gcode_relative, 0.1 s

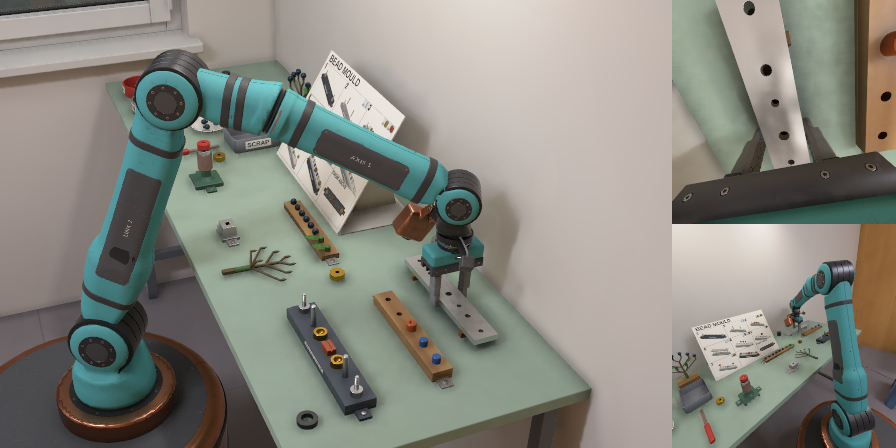R 722 -259 19, 0 0 -100, -99 -13 0, 50. Camera 130 -1571 1050, 23 82 -52, 97 -26 1

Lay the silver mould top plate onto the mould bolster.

G91 G1 X-2.8 Y-1.1 Z6.0 A0.0 B0.0 C0.0 S39.5
